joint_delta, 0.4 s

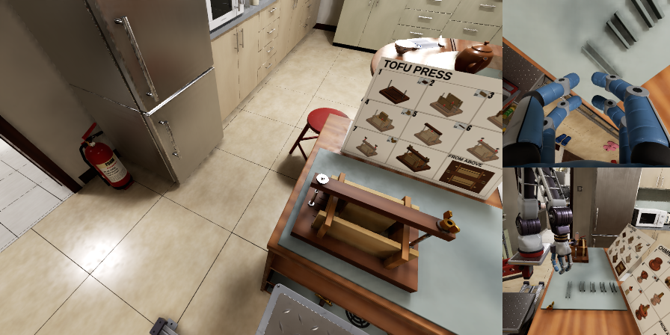R joints 50 15 128 0 37 -6, 560 -309 121, 0 1 -100, 71 -70 0, 15, tips 18 -16 146, 18 15 147, -18 15 146, -18 -15 147. Torso joints 368. Base. Camera 294 226 534, 55 29 -78, 47 -88 0

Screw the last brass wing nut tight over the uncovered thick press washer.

R592603401498494323501t500500500i500500500m500500500r500500499 B500500500
